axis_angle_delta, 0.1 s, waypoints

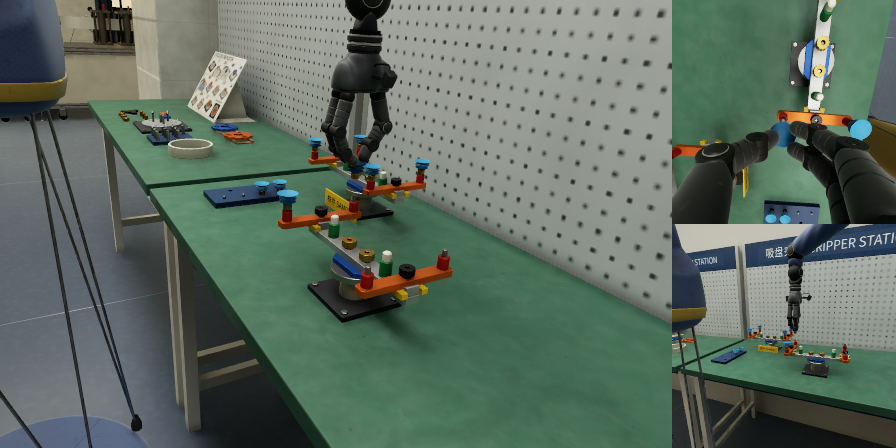R 630 -279 222, 1 0 -100, -100 -3 -1, 11, tips 0 -18 176, 15 17 178, -15 15 178. Base. Camera 152 -1046 446, 46 80 -38, 88 -48 6

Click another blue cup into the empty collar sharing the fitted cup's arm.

position: 0.0 0.0 -0.3; rotation: -0.31 0.01 -0.95 0.9; gripper: 0.0; thumb: 0.0 0.8 -0.3; index: 0.0 -0.5 -0.2; middle: 0.0 -0.6 -0.2
base: 0.0 0.0 0.0
